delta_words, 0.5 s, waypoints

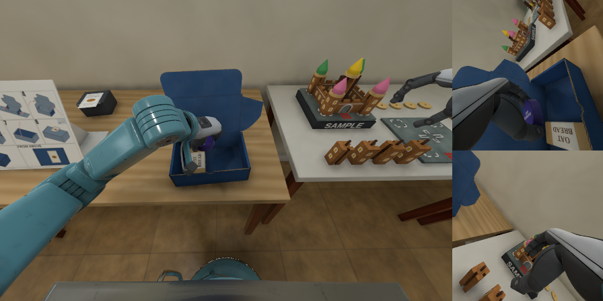R 456 238 317, -8 97 25, -29 -26 92, 60, tips 15 9 124, 21 84 125, 4 84 125. L -63 356 314, -21 93 29, -74 5 -67, 53, tips 15 -11 125, 21 -79 126, 4 -79 125. Base. Head 0 52. Camera 1301, 0 78 62, 100 0 0

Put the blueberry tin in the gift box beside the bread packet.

R right 1 tipaway 0 close 1t500501500i500500500m500500500 L right 47 down 12 away 25 tipaway 8 cw 10 tipleft 6 close 14t502490500i500505499m500504500 B501500500
